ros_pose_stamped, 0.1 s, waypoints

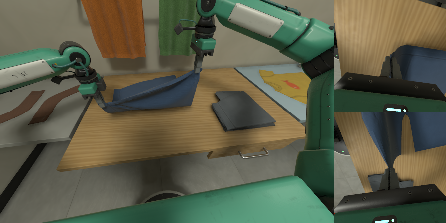R 576 -208 1031, 0 1 -100, 100 3 0, 2. L 555 225 910, 0 0 -100, 100 3 0, 4. Base. Head -9 46. Camera 136 -12 1253, 69 -10 -72, -15 -99 0
right_pose: {position: {x: 0.5764, y: -0.2077, z: 1.0315}, orientation: {x: -0.696, y: -0.718, z: -0.002, w: 0.003}}
right_gripper: {position: 0.0024}
left_pose: {position: {x: 0.5550, y: 0.2246, z: 0.9104}, orientation: {x: -0.695, y: -0.719, z: 0.000, w: 0.002}}
left_gripper: {position: 0.0045}
base: {forward: 0.0000, left: 0.0000, turn_left: 0.000}
head: {pan: -0.151, tilt: 0.799}

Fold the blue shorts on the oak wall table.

right_pose: {position: {x: 0.5606, y: -0.2077, z: 1.0312}, orientation: {x: -0.694, y: -0.720, z: -0.001, w: 0.005}}
right_gripper: {position: 0.0006}
left_pose: {position: {x: 0.5427, y: 0.2248, z: 0.9105}, orientation: {x: -0.696, y: -0.718, z: 0.002, w: 0.001}}
left_gripper: {position: 0.0030}
base: {forward: 0.0001, left: 0.0000, turn_left: 0.000}
head: {pan: -0.149, tilt: 0.811}
